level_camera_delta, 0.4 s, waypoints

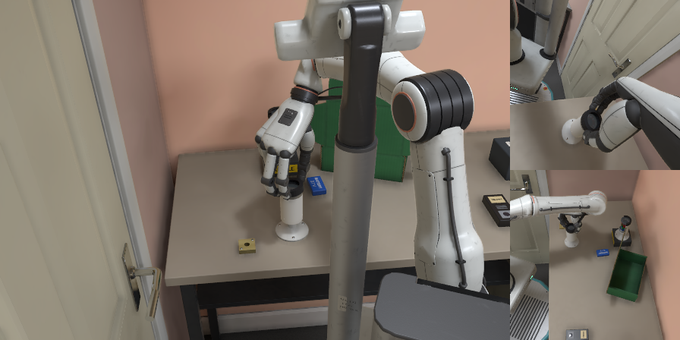R 50 708 988, 0 100 0, -64 0 -77, 51, tips 21 29 176, 34 101 178, 8 103 178, -14 61 79, -31 60 72. Base. Camera 854, -3 56 83, 100 5 0

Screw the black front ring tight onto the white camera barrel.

R500506501501500500485t502519496i499490498m500489497r500500499l501499500
